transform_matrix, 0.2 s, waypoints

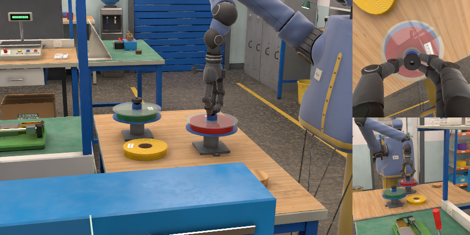R 592 -53 167, 0 0 -100, -61 -79 0, 34, tips 0 -28 176, 15 28 178, -15 28 178. Camera 1161 1610 676, -24 -92 -30, -97 25 1
matrix: 0.789 -0.614 -0.001 0.592 -0.614 -0.789 0.002 -0.053 -0.002 -0.001 -1.000 0.167; gripper: 0.034; thumb: 0.000 -0.028 0.176; index: 0.015 0.028 0.178; middle: -0.015 0.028 0.178

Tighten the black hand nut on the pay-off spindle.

matrix: 0.132 -0.991 -0.001 0.594 -0.991 -0.132 0.001 -0.055 -0.001 0.001 -1.000 0.167; gripper: 0.019; thumb: 0.000 -0.010 0.169; index: 0.015 0.014 0.174; middle: -0.015 0.012 0.173
